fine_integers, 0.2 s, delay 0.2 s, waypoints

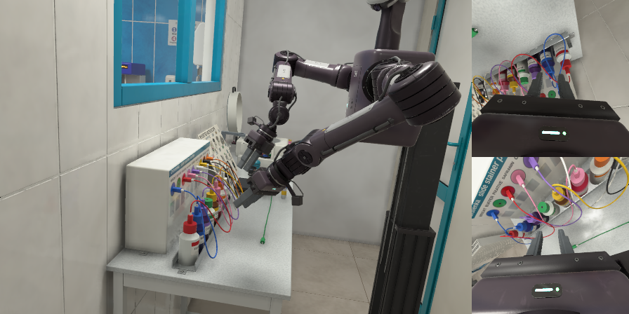R 458 28 250, 47 17 -87, -44 -80 -40, 31. L 429 257 201, 66 -17 -73, 49 83 25, 31. Base. Camera 330 1217 555, 13 -97 -22, -99 -15 8
45843,2849,25025,-26606,7825,-5929,3108,42942,25681,20143,7361,22738,555,3106,0,0,0

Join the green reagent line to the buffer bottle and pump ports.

42419,-4983,22587,-26830,11396,-5945,2041,41405,20157,19035,10800,23831,1455,2306,-11,3,-1
